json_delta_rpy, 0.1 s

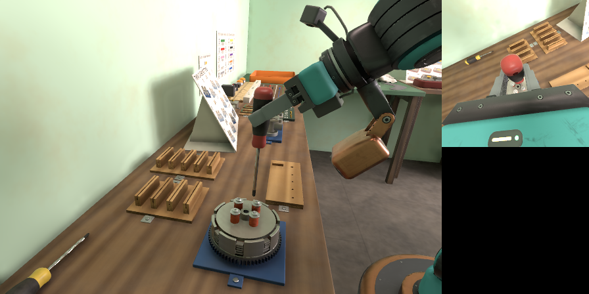R 614 334 254, 79 -11 -60, -14 -99 0, 33. Camera 532 744 371, 32 -86 -39, -93 -36 1

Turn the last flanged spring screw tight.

{"arm": {"position": {"x": -3.0, "y": -0.9, "z": -2.0}, "grip": 0.00}}
